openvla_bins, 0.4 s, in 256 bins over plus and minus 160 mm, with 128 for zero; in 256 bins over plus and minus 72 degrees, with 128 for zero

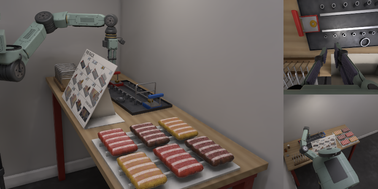R -182 -181 1505, -5 94 33, 46 31 -83, 20. Base. Camera 505, 5 -94 -34

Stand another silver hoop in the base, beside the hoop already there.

128 128 128 128 128 128 42 127 135 128
